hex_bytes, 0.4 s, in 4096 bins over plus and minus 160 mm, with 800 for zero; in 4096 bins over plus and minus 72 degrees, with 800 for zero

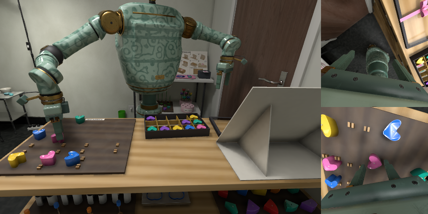R -365 322 536, 0 100 0, -47 0 88, 53. L 350 217 905, -1 100 0, -66 -1 -75, 110. Base. Camera 366, 1 37 93, 100 -2 0

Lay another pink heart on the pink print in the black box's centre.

7F88038097FF7FF7F2A89800800800800800800000800800800
